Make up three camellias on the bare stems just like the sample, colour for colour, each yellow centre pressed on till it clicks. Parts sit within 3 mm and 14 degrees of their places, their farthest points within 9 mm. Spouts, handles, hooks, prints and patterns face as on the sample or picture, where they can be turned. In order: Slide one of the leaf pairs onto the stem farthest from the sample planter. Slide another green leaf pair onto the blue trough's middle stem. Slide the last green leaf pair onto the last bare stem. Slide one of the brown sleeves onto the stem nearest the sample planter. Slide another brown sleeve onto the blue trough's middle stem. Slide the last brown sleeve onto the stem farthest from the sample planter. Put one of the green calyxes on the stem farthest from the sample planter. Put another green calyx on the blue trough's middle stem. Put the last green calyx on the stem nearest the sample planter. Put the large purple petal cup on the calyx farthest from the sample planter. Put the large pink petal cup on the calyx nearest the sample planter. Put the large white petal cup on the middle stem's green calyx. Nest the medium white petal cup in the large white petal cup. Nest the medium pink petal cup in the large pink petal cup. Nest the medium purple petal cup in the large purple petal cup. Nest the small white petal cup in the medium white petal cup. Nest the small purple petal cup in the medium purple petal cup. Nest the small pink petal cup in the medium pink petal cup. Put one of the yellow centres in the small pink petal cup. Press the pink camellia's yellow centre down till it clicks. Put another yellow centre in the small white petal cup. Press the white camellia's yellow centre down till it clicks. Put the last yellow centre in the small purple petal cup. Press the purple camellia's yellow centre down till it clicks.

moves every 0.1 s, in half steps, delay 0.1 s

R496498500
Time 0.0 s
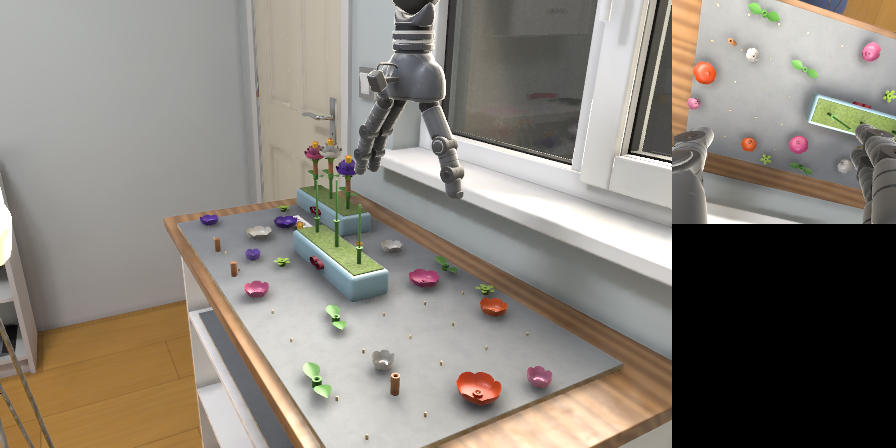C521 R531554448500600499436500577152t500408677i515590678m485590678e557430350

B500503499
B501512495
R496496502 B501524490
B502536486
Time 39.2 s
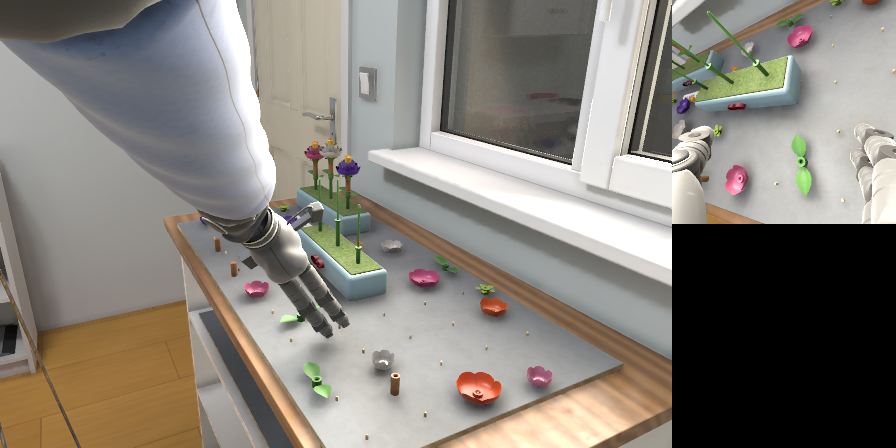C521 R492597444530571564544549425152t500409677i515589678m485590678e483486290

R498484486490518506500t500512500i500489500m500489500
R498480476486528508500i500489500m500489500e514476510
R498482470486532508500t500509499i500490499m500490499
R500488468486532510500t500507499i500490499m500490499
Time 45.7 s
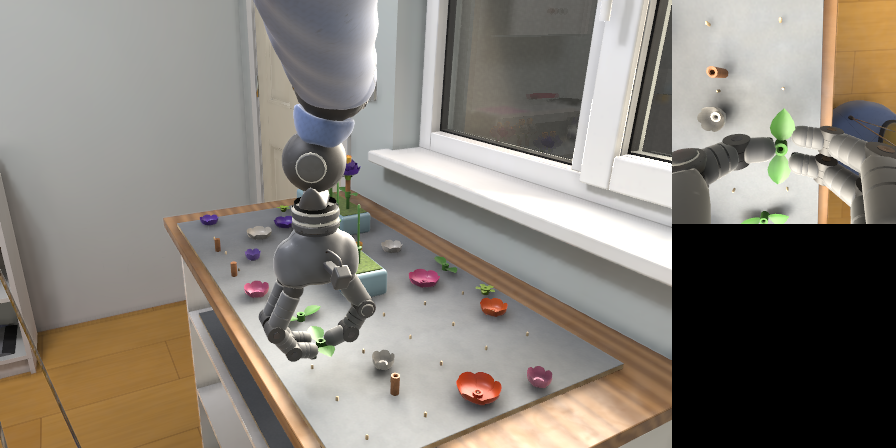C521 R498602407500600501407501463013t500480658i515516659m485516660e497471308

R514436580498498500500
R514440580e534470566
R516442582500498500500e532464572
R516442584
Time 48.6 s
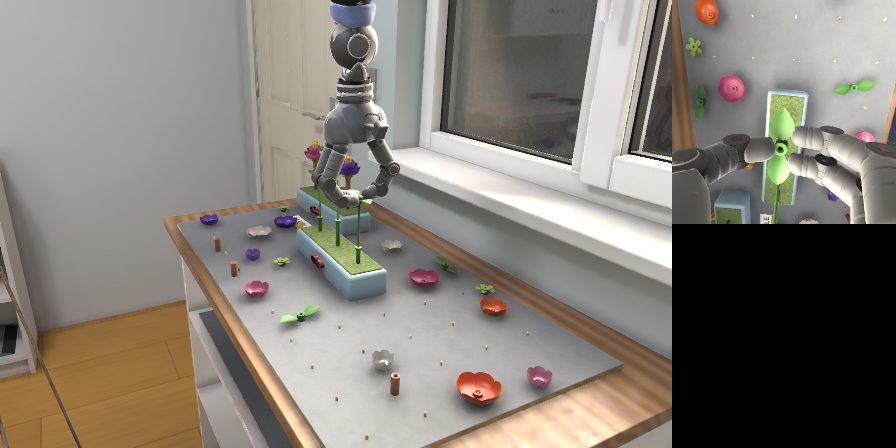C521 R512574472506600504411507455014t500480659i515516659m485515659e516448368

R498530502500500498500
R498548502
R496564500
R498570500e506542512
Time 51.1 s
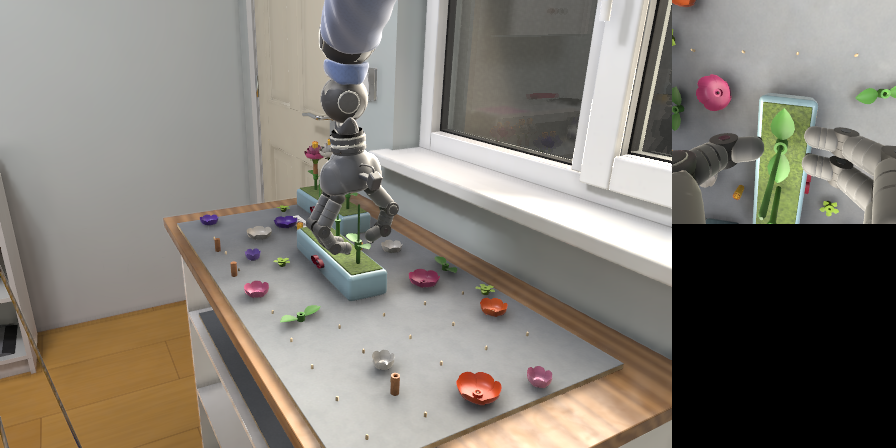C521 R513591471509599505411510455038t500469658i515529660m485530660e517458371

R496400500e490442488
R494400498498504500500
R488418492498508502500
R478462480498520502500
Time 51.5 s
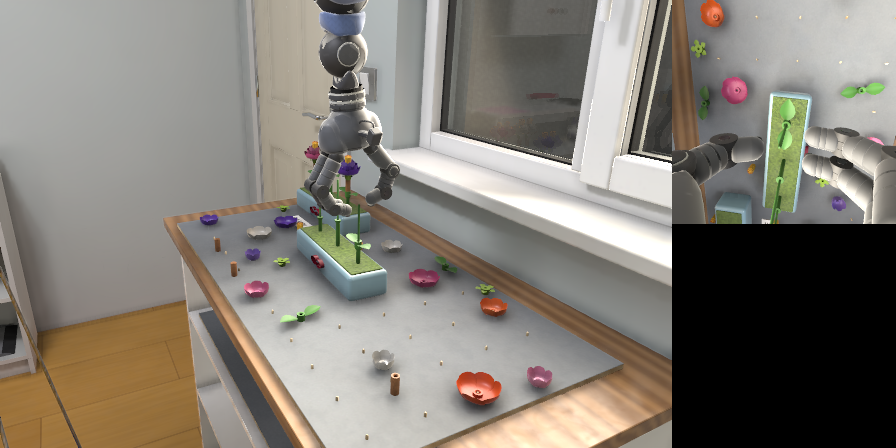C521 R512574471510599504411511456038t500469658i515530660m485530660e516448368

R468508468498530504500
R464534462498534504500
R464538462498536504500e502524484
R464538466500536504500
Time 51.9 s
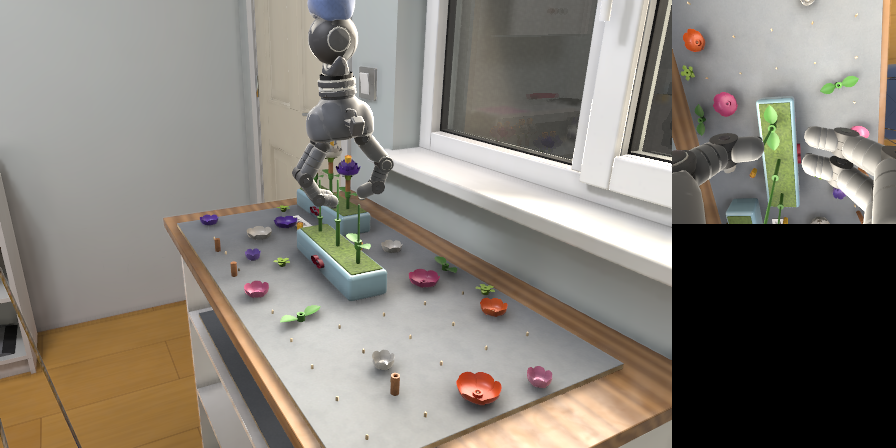C521 R507572465508600502404508474038t500469658i515530660m485530660e515449364

R464538468500534504500
R466542466500536504500
R468542466500536504500
R468542468500534504500
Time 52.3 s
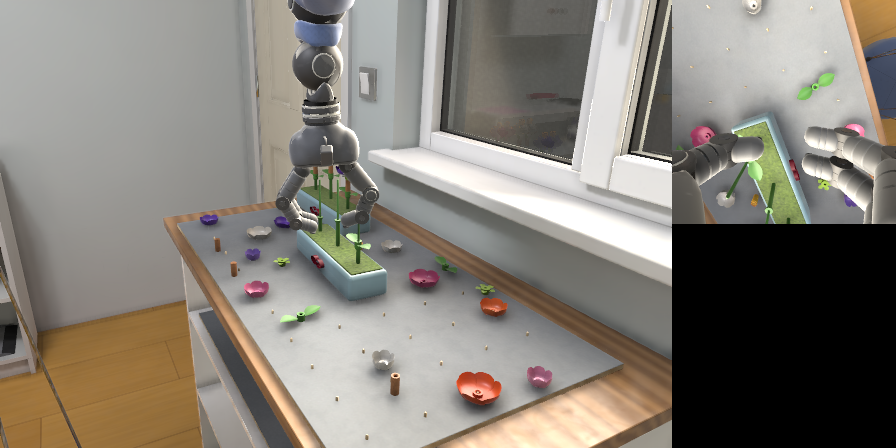C521 R499582456506600500400506504038t500469658i515530660m485530660e516457359

R468542468500534504500
R468544468500536504500
R470546470500536502500e498536478
R472548474502534502500e496536478
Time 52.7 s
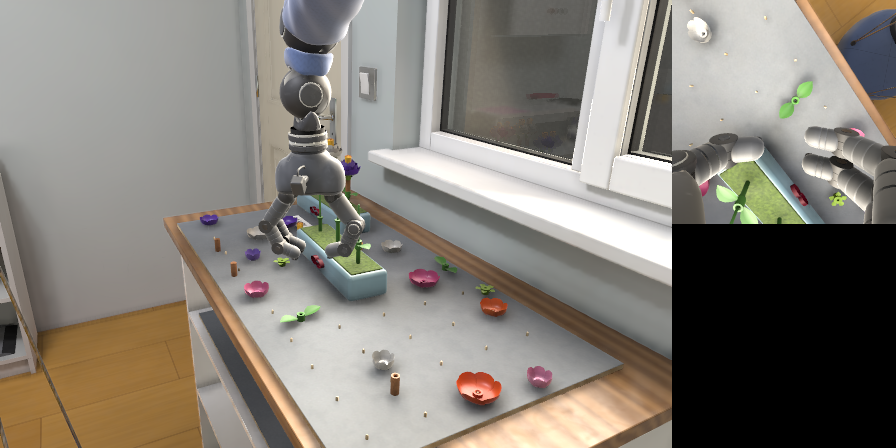C521 R493591450503600499404503527038t500469658i515530660m485530660e516463356

R474548476502534504500e496536476
R480548480502532504500
R486542488502528502500
R490528492500516500500
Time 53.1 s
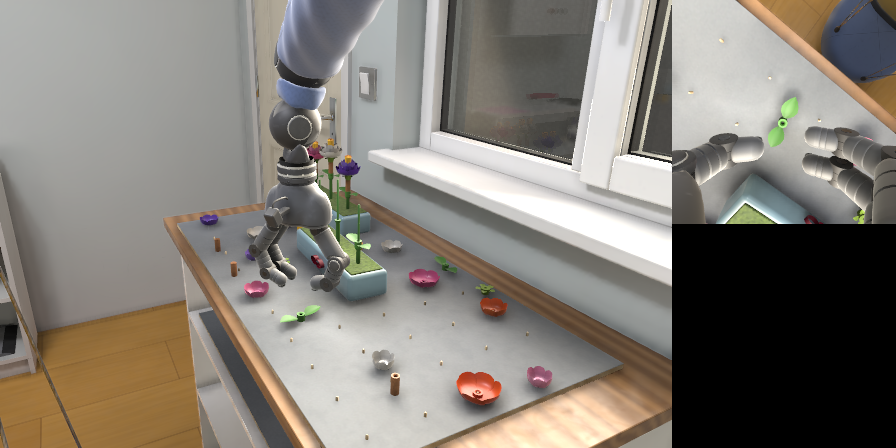C521 R489602445501600500414501550038t500469658i515530660m485530660e515470352

hold
hold
hold
hold
R498520500
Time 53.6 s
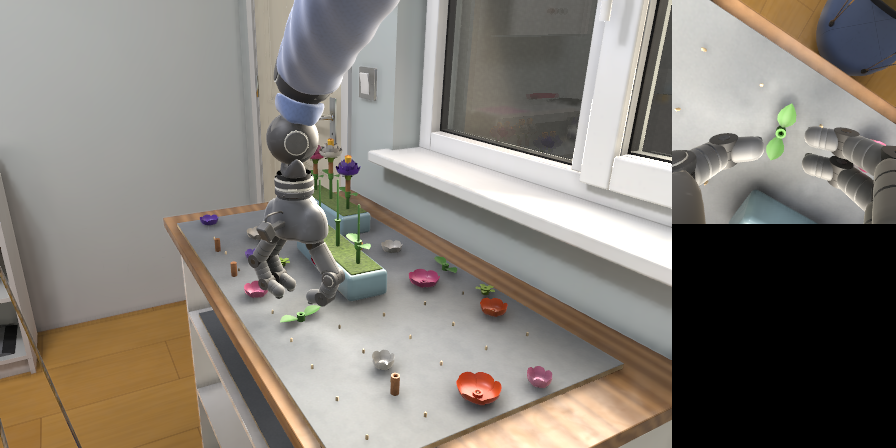C521 R488605444501600500417501556038t500469658i515530660m485530660e515473352

R500542500502502502500
R500548500
R498540500500500500500
R496522502
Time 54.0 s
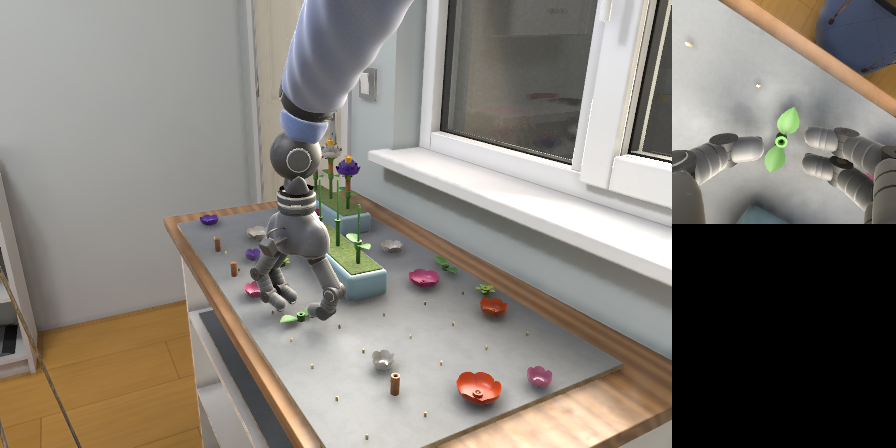C521 R488613444499600500418499557038t500469658i515530660m485530660e515478351

hold
hold
hold
Rt500506501i500496501m500496501
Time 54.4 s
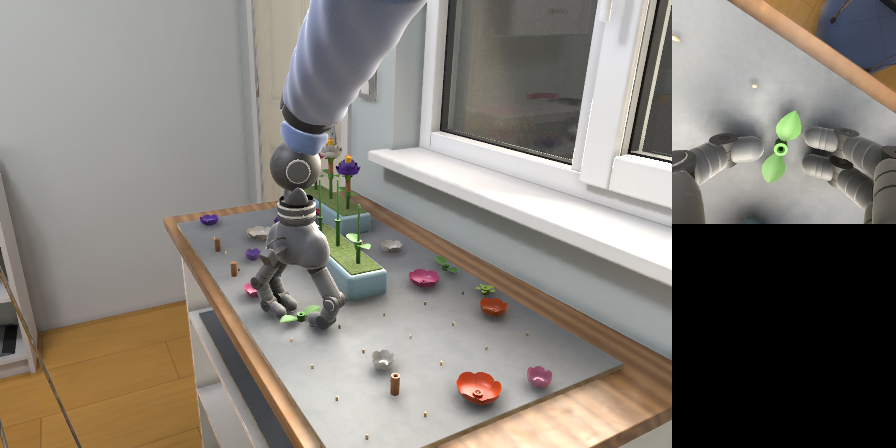C521 R488616444500600500418500557038t500468658i515529659m485530659e515480352

hold
Rm500495500
R498500500t500503500i500495500m500495500
Rt500502500i500495500m500495500
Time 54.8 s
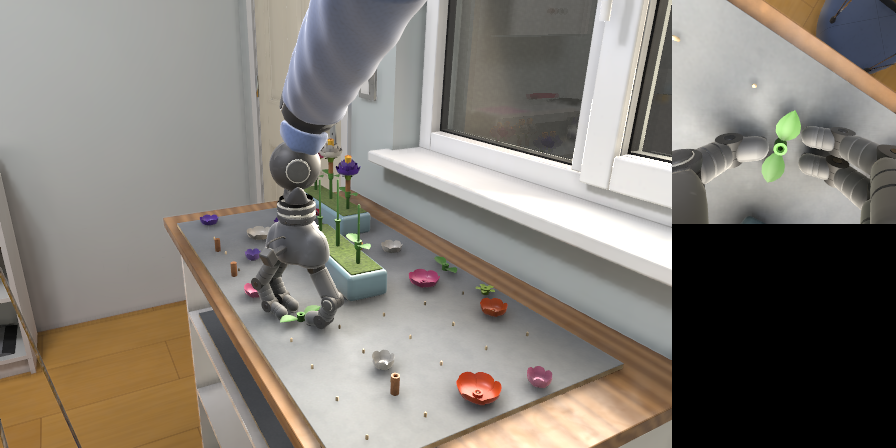C521 R488616444500600500418500557030t500473659i515526660m485526660e515480352

Rt500502500i500495500m500495500
Rt500503500i500495500m500495500
Rt500503500i500495500m500495500
Rt500504500i500495500m500495500
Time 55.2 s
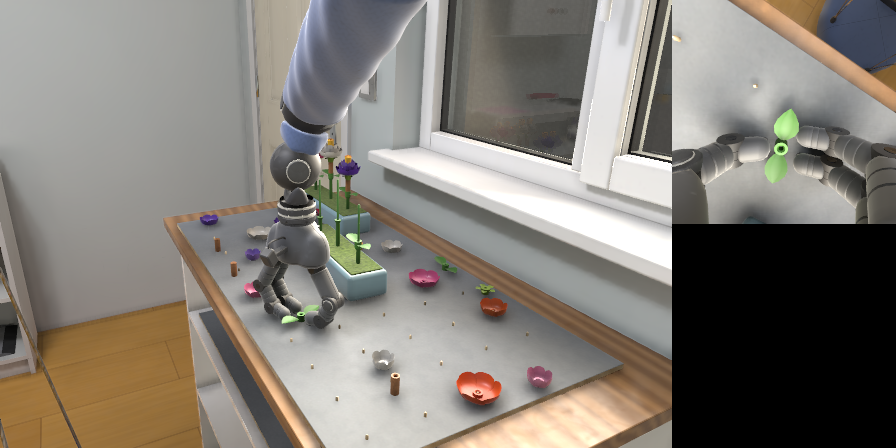C521 R488616444500600500418500557023t500475659i515521660m485520660e515480352

Rt500504500i500495500m500495500
Rt500504500i500495500m500495500
Rt500504500i500495500m500495500
Rt500499500i500495500m500495500
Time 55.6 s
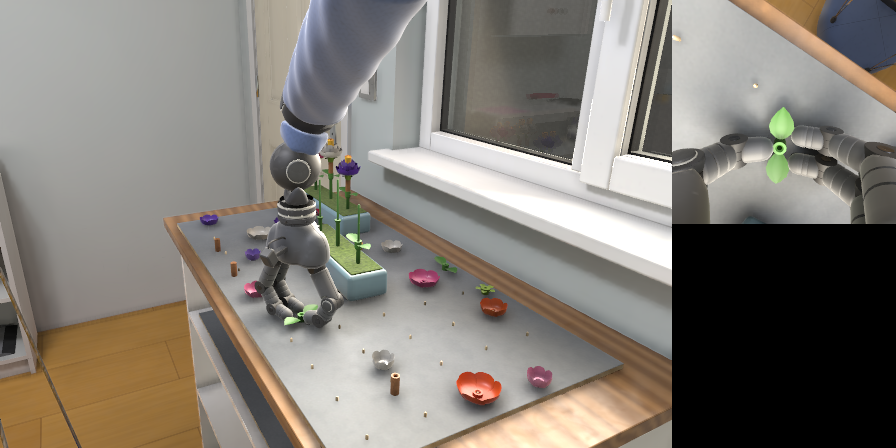C521 R488616444500600500418500557014t500478659i515515660m485514660e515480352

Rt500501499i500499499m500499499
Rt500503498i500499498m500499498
Ri500500499m500500499
R498490500t500505499i500498500m500498500
R496474500i500497500m500498500e500482490
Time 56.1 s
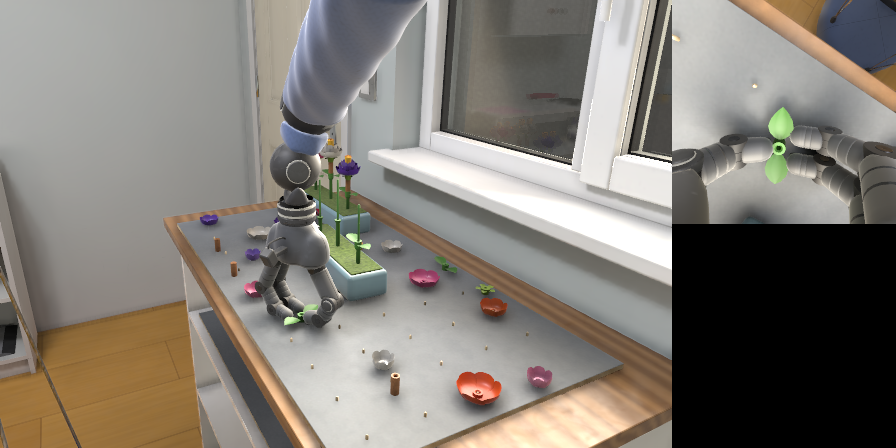C521 R488616444500600500418500557014t500478658i515515659m485514660e515480352

R498450506500492500500e500468494
R502428516500478500500t500503499e500456502
R506418530500466500500t500502499
R510418540500462500500
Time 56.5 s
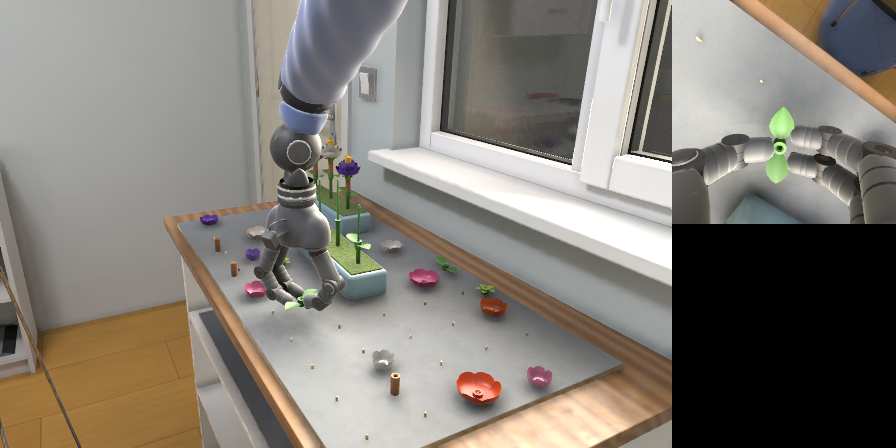C521 R488607445500600501414499551013t500479659i515515661m485514660e515473352

R514420550498464500500t500503499i500497498m500497498e506446536
R516424554498464500500e506444542
R516428560500464500500
R516430562500464500500
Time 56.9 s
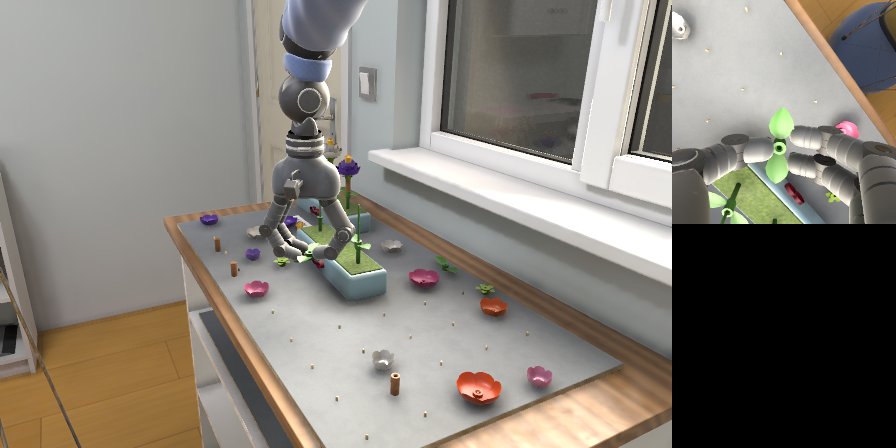C521 R492590455500600500403499525013t500479659i515515660m485514660e516461359

R516436564498464500500
R518436568500462498500
R520438570500464498500e498458554
R520440572500464500500e496454556
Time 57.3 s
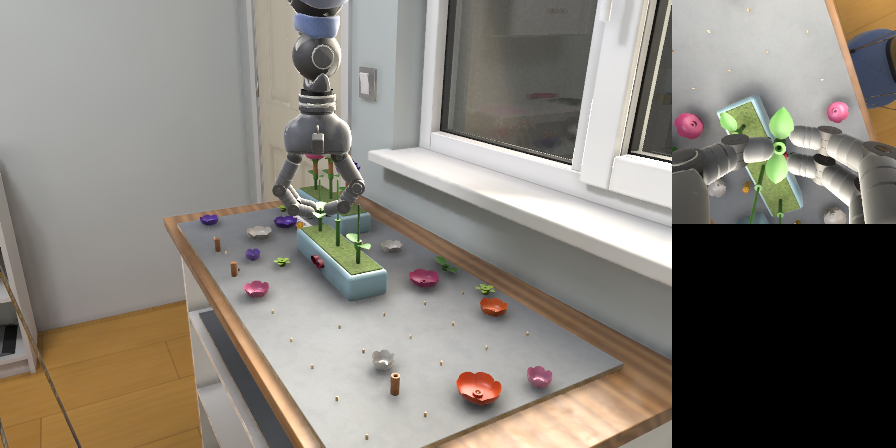C521 R496576469500600500400500497013t500479659i515515660m485514660e517452370

R520448574500464500500e490434568
R522454576500464498500e488434572
R520472570500468498500e490460566
R512502550500476500500
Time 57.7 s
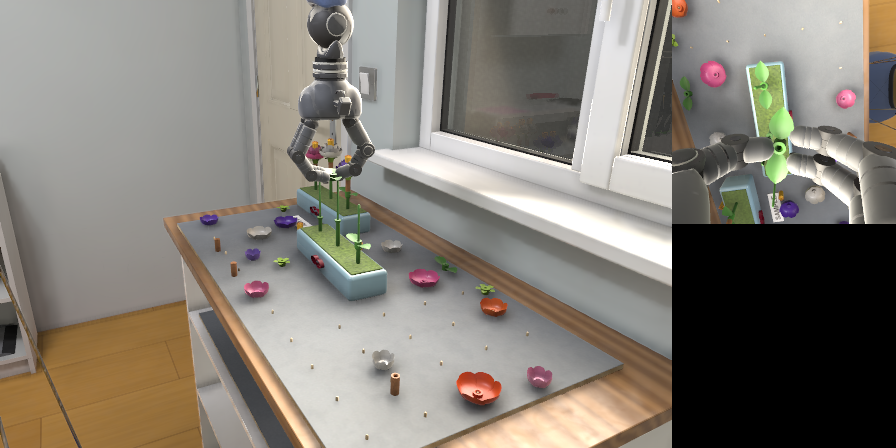C521 R501565485500600500405500470013t500479659i515515660m485514660e515439386

R506514526500484500500
R502508510i500498499m500498499
R498500502t500503499m500498500
hold
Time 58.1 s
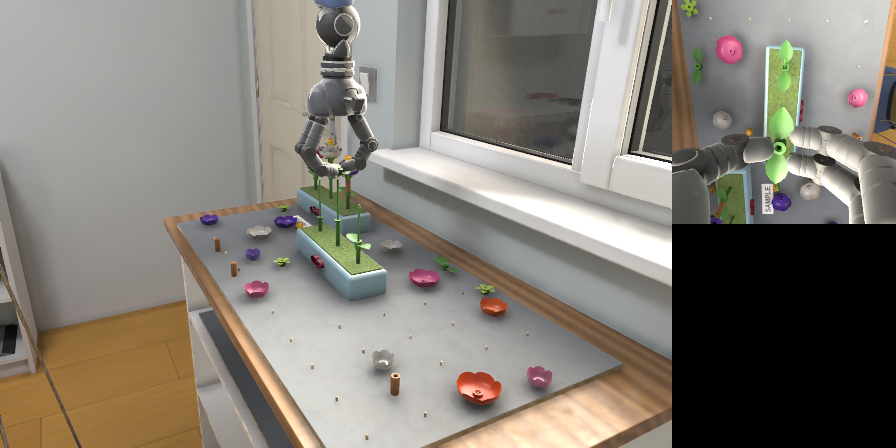C521 R503566492499600499409499458013t500479659i515515660m485514660e514438393

hold
hold
R494500502506496494500
R492504502508490490500
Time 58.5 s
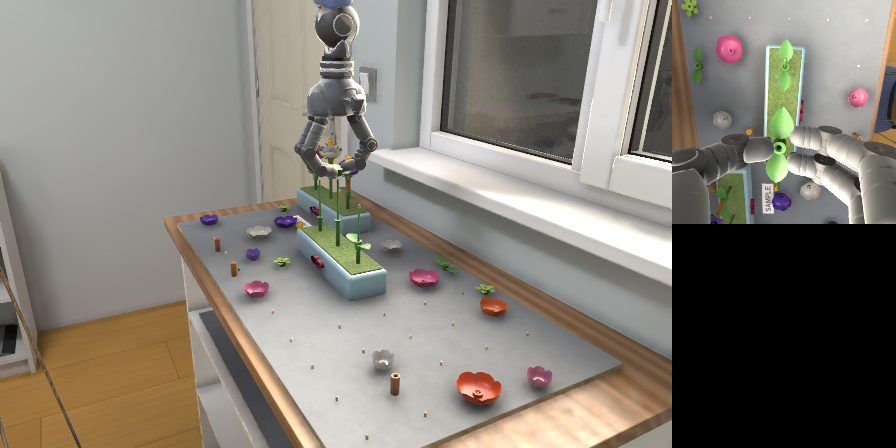C521 R503566492500600500409500458013t500479659i515515660m485514661e514438392

R494510500
R496518502502498498500
R498534502
R498548502
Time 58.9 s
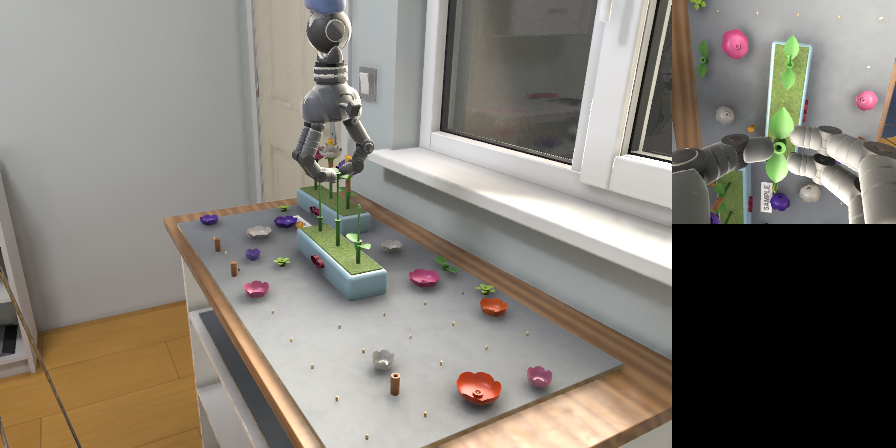C521 R502569492504600503411505454013t500479659i515515660m485514661e515440392

R498564500
R498572500e508546512
R498564498t500503499i500498500m500498499
R496546500i500498500m500498499
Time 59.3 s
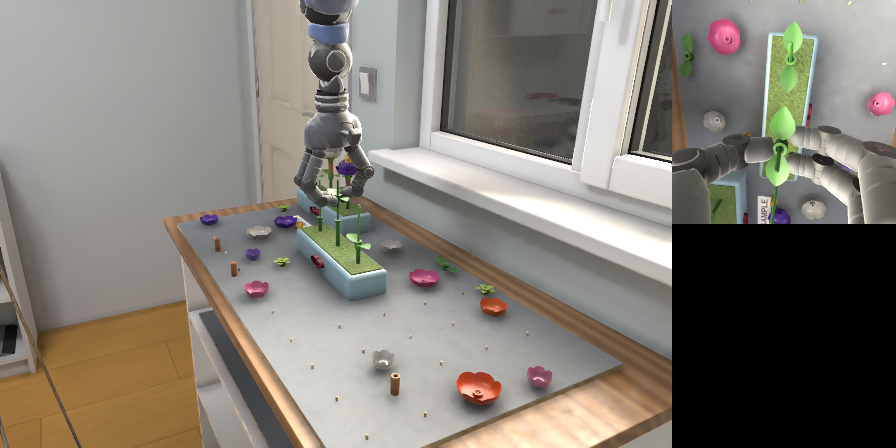C521 R503584492503600503411504455010t500480658i515514659m485512660e516450395

R494524500t500503499i500498500m500498499
Ri500497499m500498499
Rt500503499
hold
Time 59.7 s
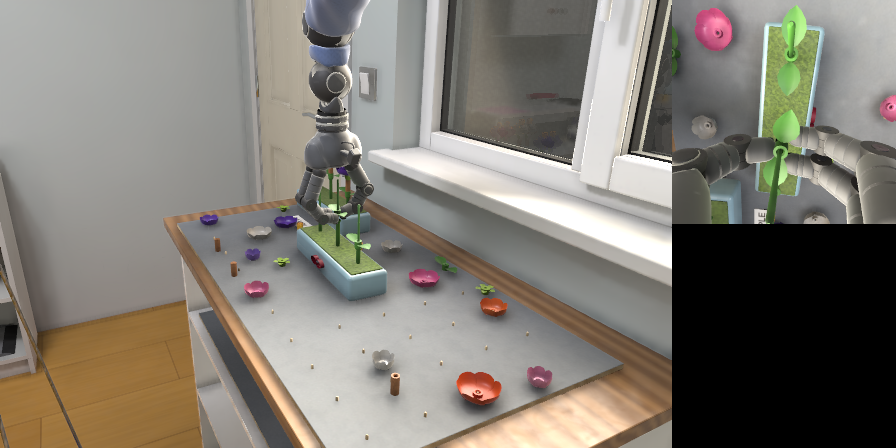C521 R503589492504600504411505455008t500481658i515512659m485510659e517452395

hold
R496500498500494500500
R496504498500488500500
R496506498500484500500
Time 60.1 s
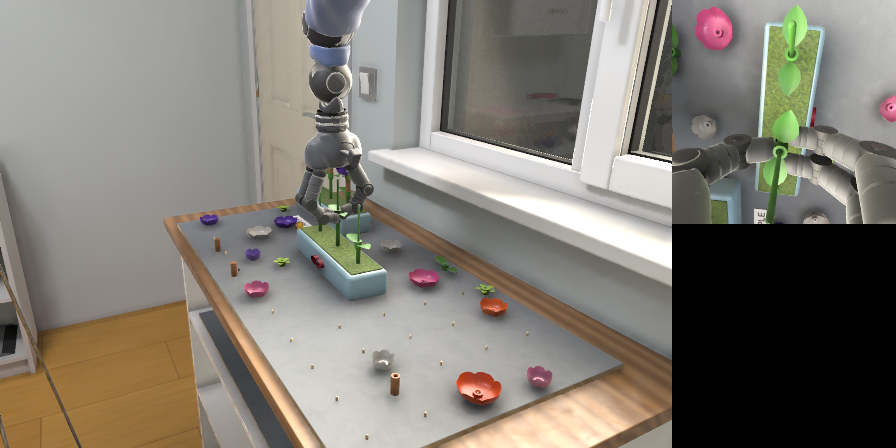C521 R503589492503600504412505453007t500481658i515511659m485510659e517452395

R496504498500484498500
hold
R496498500
hold
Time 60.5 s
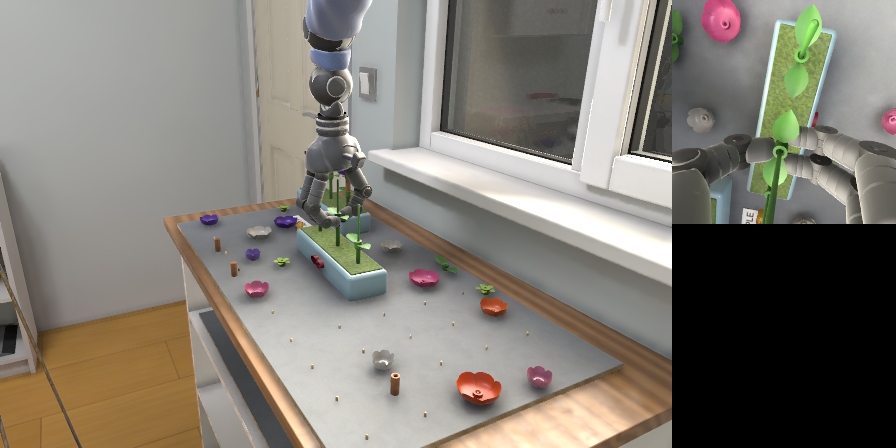C521 R503590492503600504417505445007t500481658i515511659m485510659e517453395

hold
Rt500502499
Rt500501500i500499500
Rt500499500i500501500m500501500
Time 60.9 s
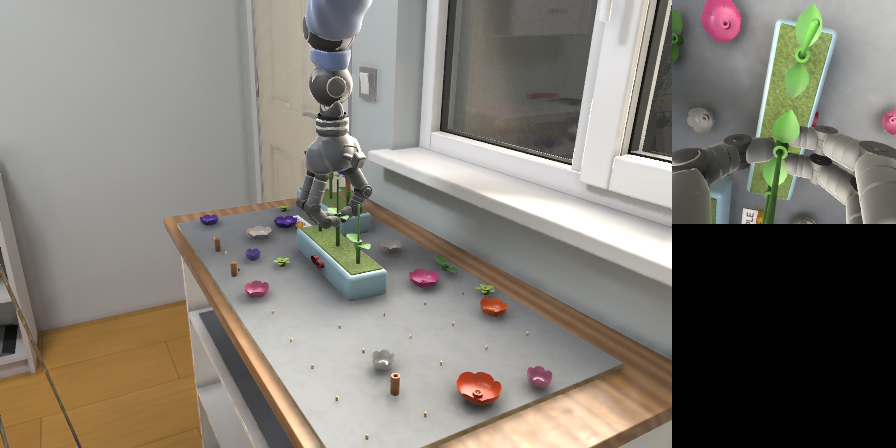C521 R503591492504600504417505445007t500481658i515511659m485510659e517453395

Rt500498500i500503500m500503500
Rt500496500i500504500m500504500
R496496500t500496500i500505500m500505500
Rt500490501i500512501m500513501
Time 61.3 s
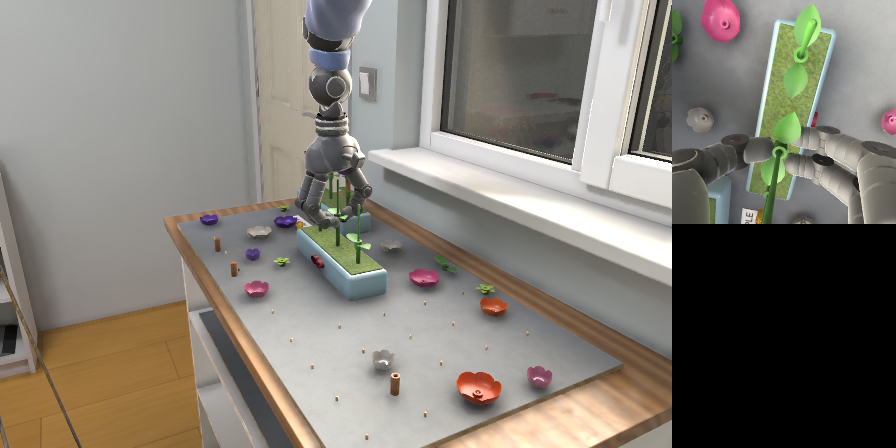C521 R503591492504600504417505445012t500478659i515514659m485513659e517453395

Rt500494500
Rt500497500
Ri500504500
Rt500501500m500502500
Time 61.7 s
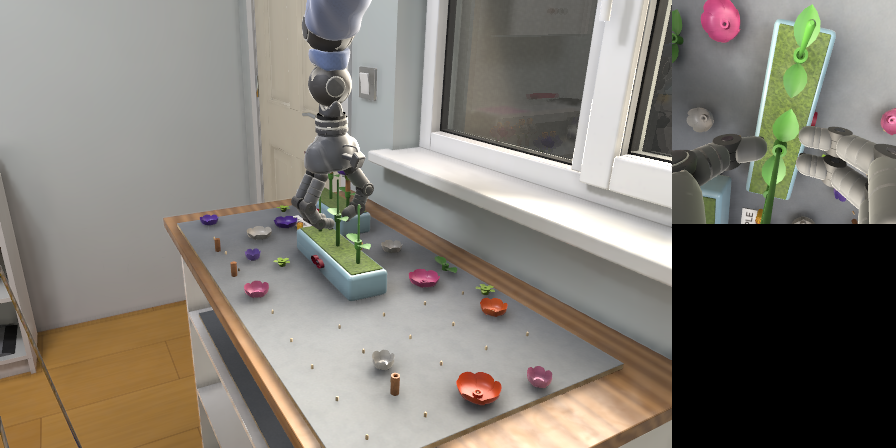C521 R503590492504600504417505445030t500472659i515525660m485524660e517453395

Rt500501500
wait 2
R498470500t500496500i500504500m500504500
R498440500t500492500i500509500m500509500
R496412500t500492500i500508500m500508500e492446482
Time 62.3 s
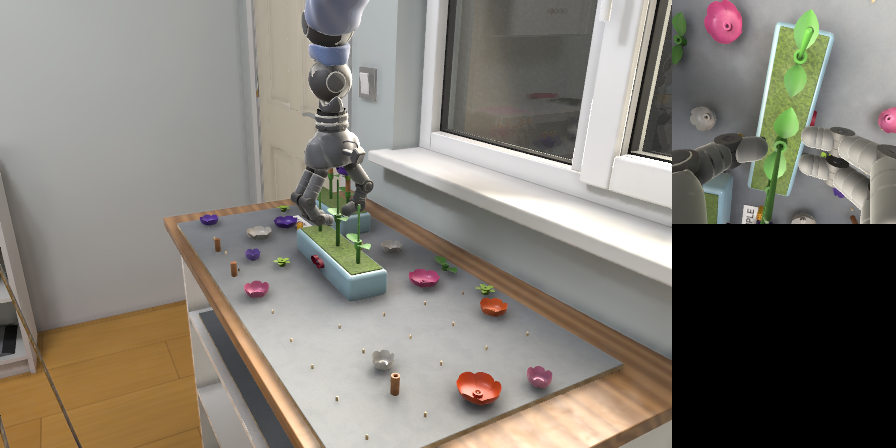C521 R503584492504600504417506445036t500470659i515529660m485529660e516449393

R496400500e490438480
R500392502500502500500e488438480
R508402502498506502500e488446482
R536438502498518502500e492470490
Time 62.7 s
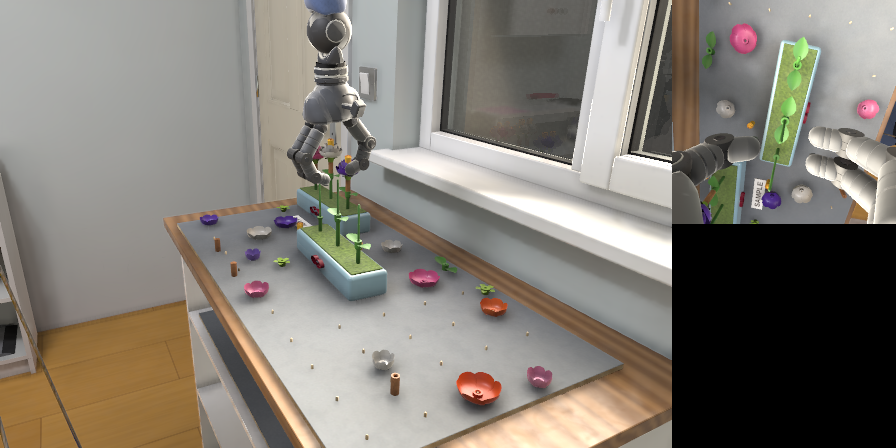C521 R503566492504600505416506446047t500465658i515534660m485534660e515439390

R568474504498530502500
R582500504498536502500
R584512502498536502500
R580518502498536500500
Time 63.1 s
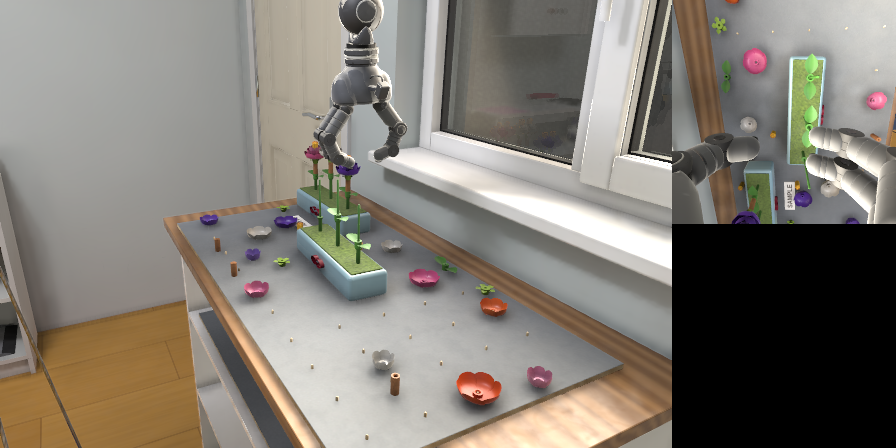C521 R518561492503600503406503465047t500464659i515534660m485534660e514436389

R580522502498536500500
R578524504500536500500e506530518
R576530502500536500500
R574534502500536500500
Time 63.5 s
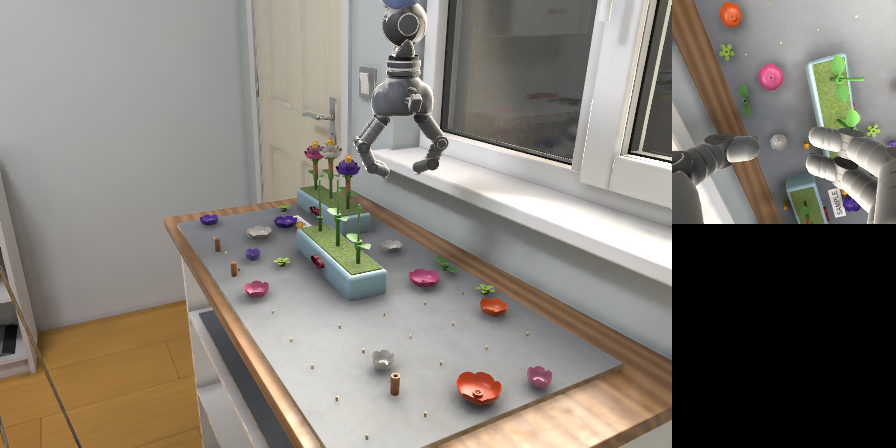C521 R535567493501600501400501491047t500464659i515534660m485534660e515442391

R572540500500536500500
R568548500500536500500
R560554502500536500500
R548562502500536498500
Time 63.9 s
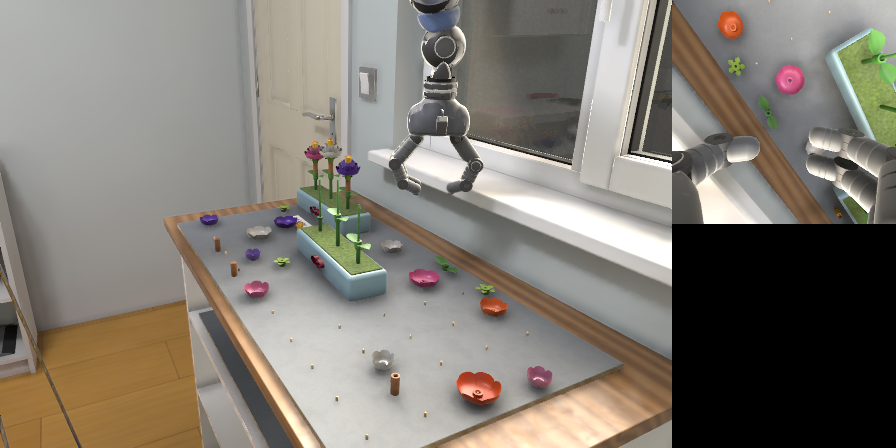C521 R551576493500600500402500519047t500464659i515534660m485534660e516450395

R534572502500534498500e504560528
R516586502500522500500e502560528
R502594502500510498500
R496588500
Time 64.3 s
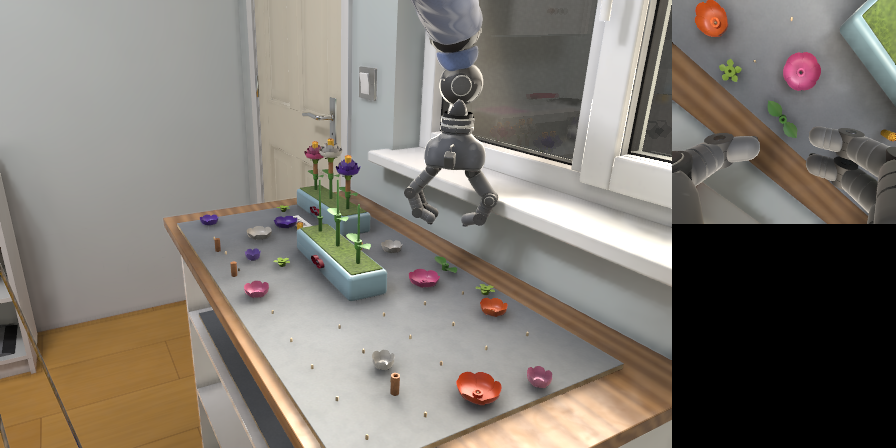C521 R558594493499600500408499538047t500464659i515534660m485534660e517462401

R496564500
R496534500
hold
hold
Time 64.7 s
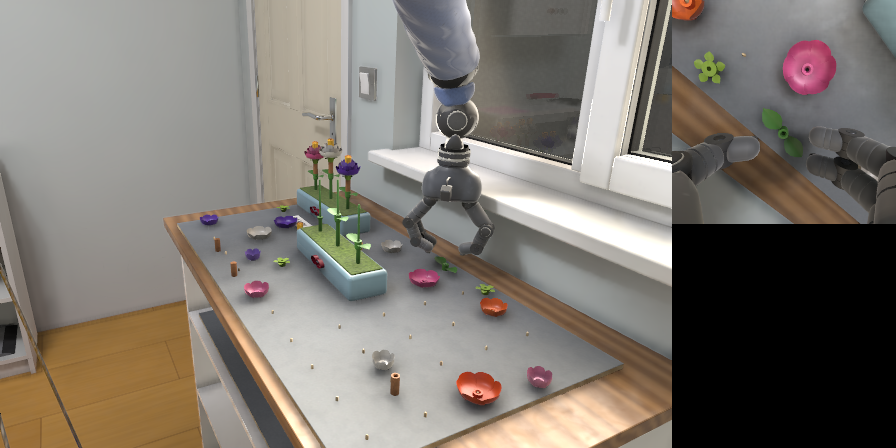C521 R558606493500600500408500538047t500464659i515534660m485534660e517471403

hold
R494522502
R494546502
R494554502
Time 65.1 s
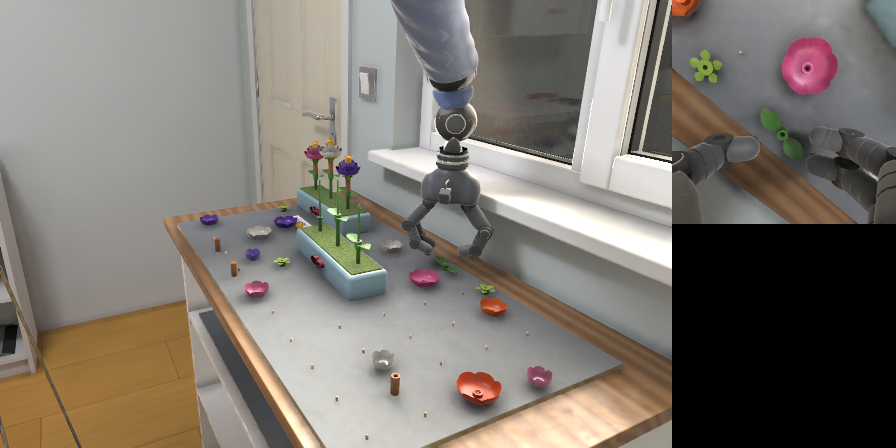C521 R557611493500600500408500538047t500464659i515534660m485534660e517475404

R498542502
R496524500
hold
hold
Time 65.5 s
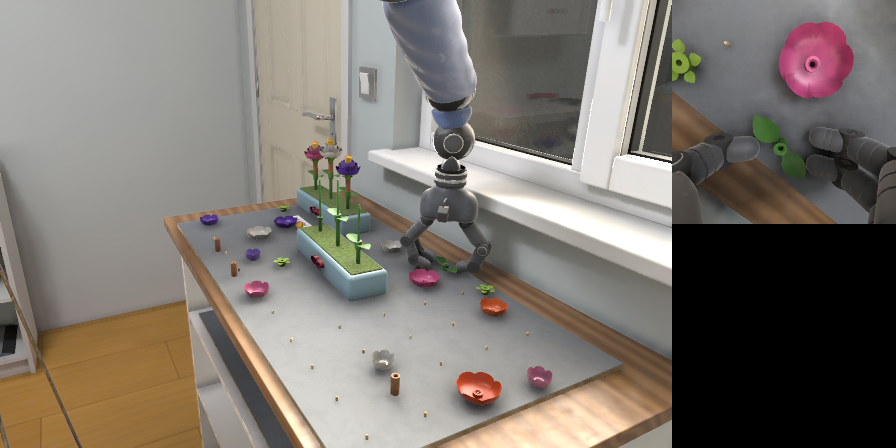C521 R557616494500600500408500538047t500464658i515534659m485534659e517478405

R496502498
R496498498
Ri500501502m500501502
hold
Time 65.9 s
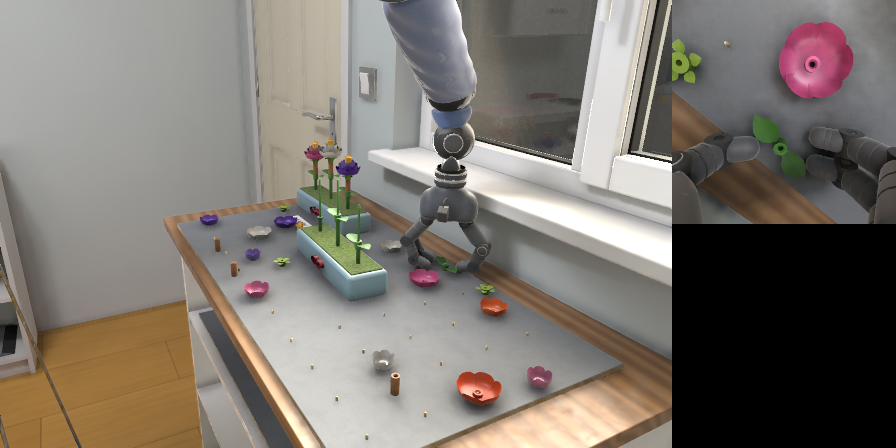C521 R557616494500600500408500538047t500464658i515534659m485534659e517478405

hold
Rt500504500i500495500m500495500
Ri500495500
Rm500495500
Rt500506500i500495500m500495500
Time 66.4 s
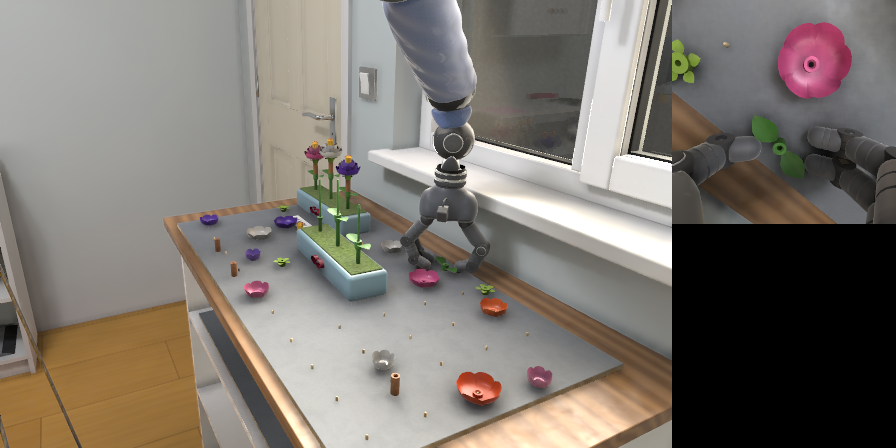C521 R557616494500600500408500538042t500467659i515532660m485532660e517478405

Ri500495500m500495500
Rm500495500
Rt500503500i500495500m500495500
Ri500496500m500495500
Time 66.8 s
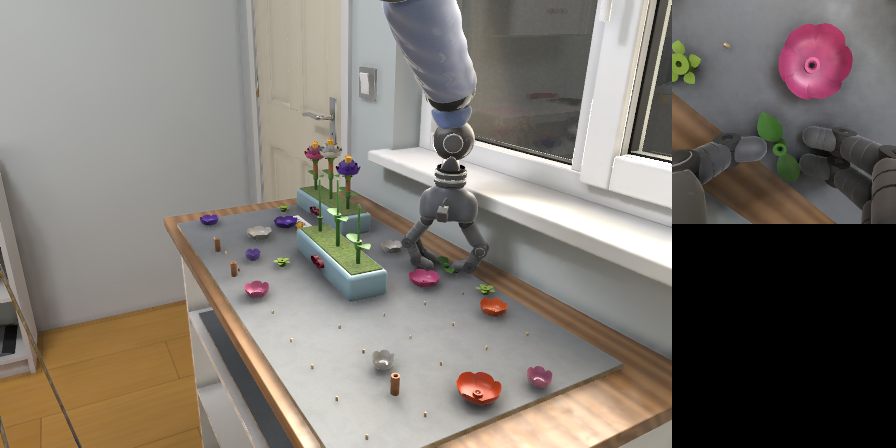C521 R557616493500600500408500539032t500472658i515527660m485526660e517478405

Rt500503500i500496500m500495500
Rt500503500i500496500m500495500
Rt500504500i500496500m500495500
Rt500504500i500496500m500495500
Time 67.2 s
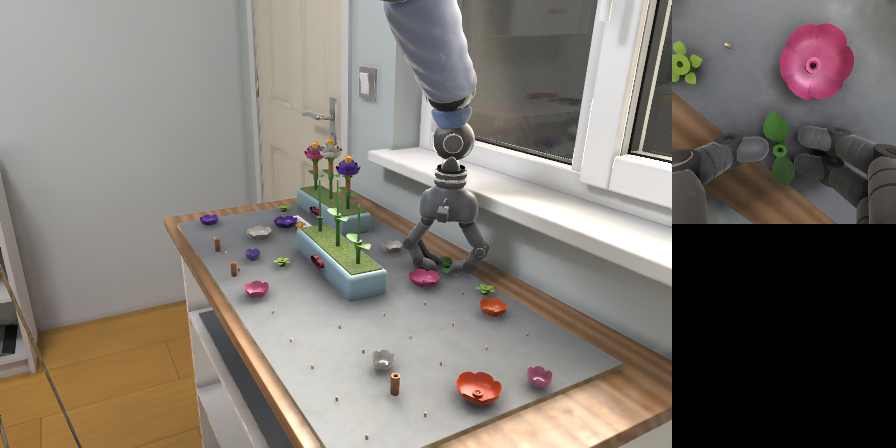C521 R557616493500600500408500538025t500474658i515522659m485520660e517478405

Rt500504500i500496500m500495500
Rt500504500i500496500m500495500
Rt500504500i500496500m500495500
Rt500505500i500496500m500495500
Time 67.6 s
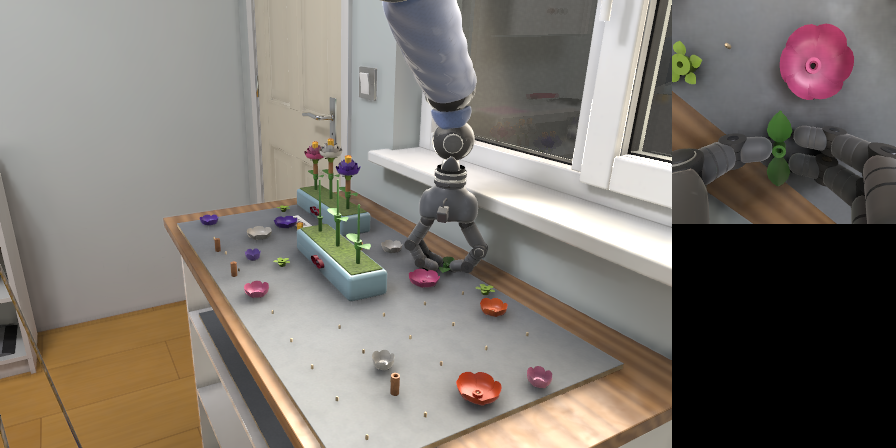C521 R557616493500600500408500538017t500477658i515518659m485515660e517478405

Rt500499500i500496500m500499500
Rt500501499i500500499
Rt500503498i500499499m500498498
Rm500499499
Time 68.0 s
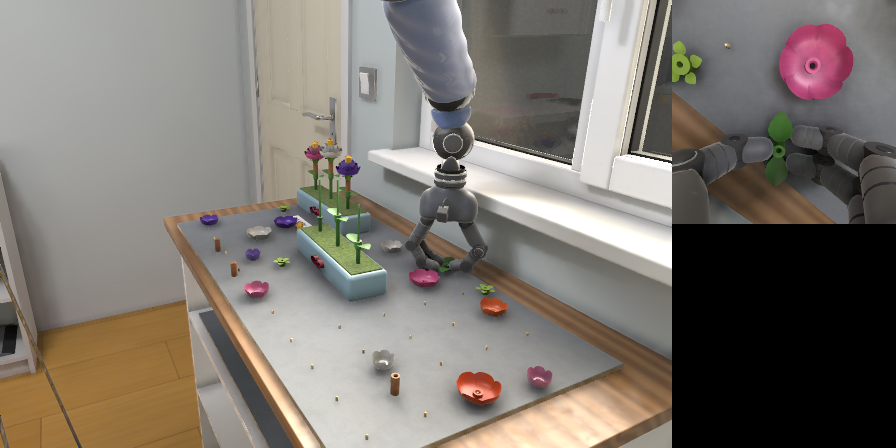C521 R557616493500600500408500538014t500477658i515515660m485513660e517478405

Rt500504499m500498499
Ri500498500
R496488500
R496472500e502486506
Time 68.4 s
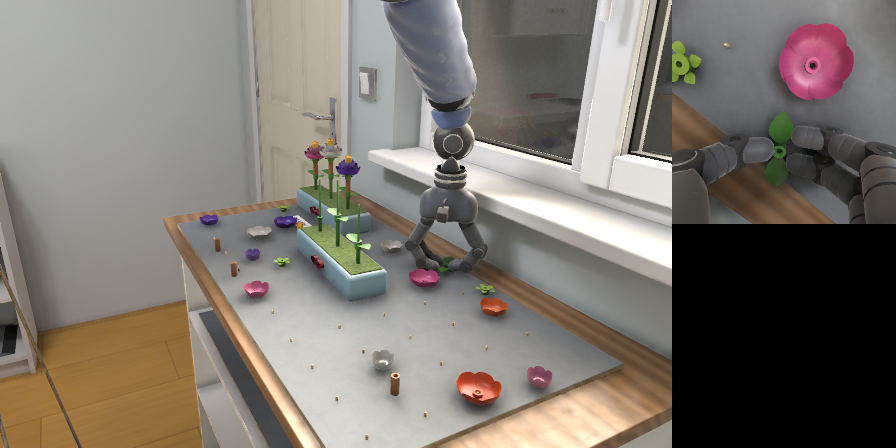C521 R557616493500600500408500538013t500479658i515516660m485513659e517478405

R486450504500494500500e500466500
R466430512500484500500t500502500m500498500
R442420516500476500500
R428418522500470500500t500502499
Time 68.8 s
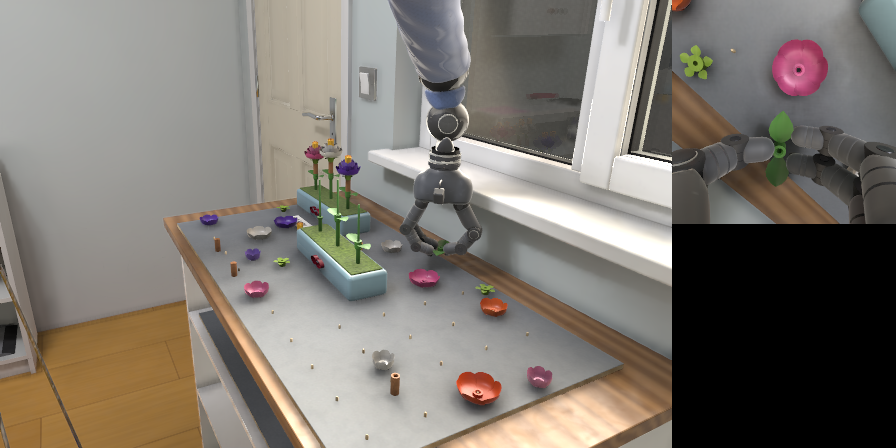C521 R551603495501600501404500529014t500479659i515516660m485513660e517468402

R422420524500470502500t500503499
R418424526498470502500t500504498i500497499m500496498
R418428526498470502500
R414430526498468500500e492450516
